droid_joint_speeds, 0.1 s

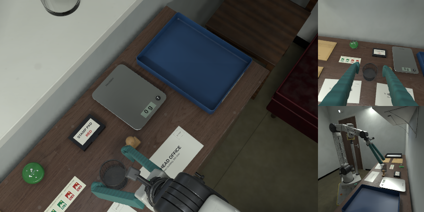R joints -44 -6 118 0 35 0, 556 483 153, 39 38 -84, 70 -71 1, 106. Torso joints 119. Camera 307 395 1220, 38 -5 -93, -13 -99 1

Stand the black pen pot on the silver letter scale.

[0.01, 0.00, 0.01, 0.01, -0.01, -0.01, 0.44, 0.000]
